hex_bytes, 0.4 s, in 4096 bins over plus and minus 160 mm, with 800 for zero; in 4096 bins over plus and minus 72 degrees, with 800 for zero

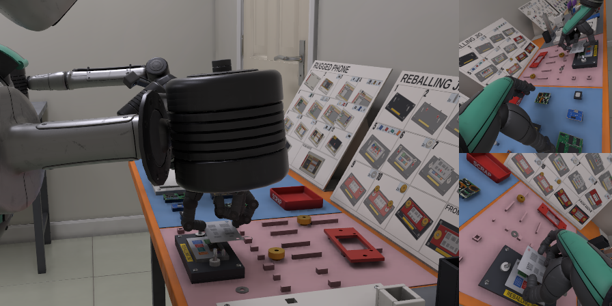R -16 295 790, 1 100 1, 97 -1 24, 25, tips 17 20 106, 16 75 107, 6 44 67, -10 41 60, -22 40 55. L -66 245 1072, 7 95 -29, -79 23 57, 96, tips 15 12 123, 21 -106 124, 4 -106 125, -13 -107 122, -28 -104 102. Base. Camera 335, 0 21 98, 100 0 0

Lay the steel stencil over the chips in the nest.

80D74087980180B7FFE59800800800800800800800800800800800800800800800800800800800800800000800800800800800800800800800800800800800800800800800800
